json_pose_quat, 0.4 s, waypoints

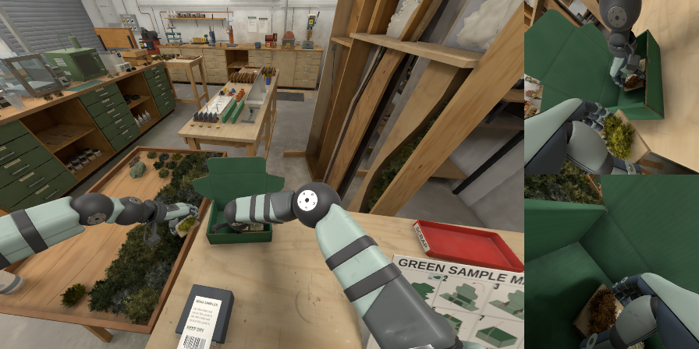R 537 88 21, 1 -1 -100, 100 4 1, 68, tips 13 -2 105, 18 78 105, 3 78 105, -10 78 102. L 460 264 126, 1 0 -100, -75 66 -1, 67, tips 12 1 104, 17 -79 105, 3 -79 105, -10 -79 102. Base. Head 0 43. Camera 138 3 666, 73 0 -68, 0 -100 0
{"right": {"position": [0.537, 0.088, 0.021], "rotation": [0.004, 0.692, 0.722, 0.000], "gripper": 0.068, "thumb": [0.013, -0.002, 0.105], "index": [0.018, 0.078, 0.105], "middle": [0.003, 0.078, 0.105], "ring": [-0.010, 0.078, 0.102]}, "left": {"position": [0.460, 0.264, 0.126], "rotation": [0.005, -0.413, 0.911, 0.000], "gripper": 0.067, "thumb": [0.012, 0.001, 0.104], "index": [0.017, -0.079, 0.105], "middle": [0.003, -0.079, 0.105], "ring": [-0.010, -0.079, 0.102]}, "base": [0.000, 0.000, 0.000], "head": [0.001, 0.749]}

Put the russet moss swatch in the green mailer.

{"right": {"position": [0.537, 0.087, 0.011], "rotation": [0.007, 0.692, 0.722, -0.004], "gripper": 0.053, "thumb": [0.012, 0.010, 0.106], "index": [0.017, 0.071, 0.106], "middle": [0.003, 0.076, 0.105], "ring": [-0.010, 0.076, 0.102]}, "left": {"gripper": 0.052, "thumb": [0.012, -0.013, 0.105], "index": [0.018, -0.071, 0.106], "middle": [0.003, -0.075, 0.105], "ring": [-0.010, -0.076, 0.102]}}
